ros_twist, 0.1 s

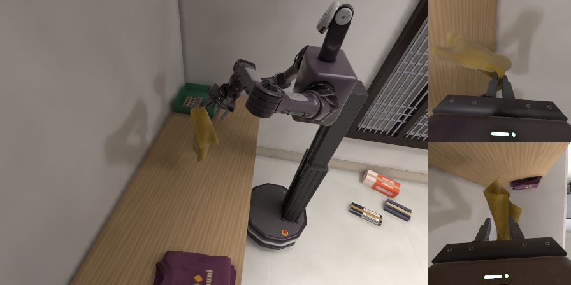R 518 -69 303, 29 92 -26, -95 30 0, 38. L 561 118 500, 71 0 -71, 71 0 71, 10. Base. Camera 338 999 1145, 14 -70 -70, -98 -21 2

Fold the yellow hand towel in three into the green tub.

right_twist: {linear: {x: 0.000, y: 0.000, z: 0.000}, angular: {x: 0.00, y: 0.00, z: 0.00}}
right_gripper: {position: 0.038}
left_twist: {linear: {x: 0.000, y: 0.000, z: 0.000}, angular: {x: 0.00, y: 0.00, z: 0.00}}
left_gripper: {position: 0.005}
cmd_vel: {linear: {x: 0.000, y: 0.000}, angular: {z: 0.00}}
